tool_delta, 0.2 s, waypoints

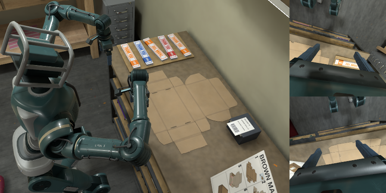R 16 998 758, 0 100 0, -41 0 91, 110. L -159 1014 1121, 0 100 0, -41 0 91, 110. Base. Camera 2039, 4 77 64, 100 -5 0

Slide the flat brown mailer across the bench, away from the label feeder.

R500500500 L500500500 B507522488
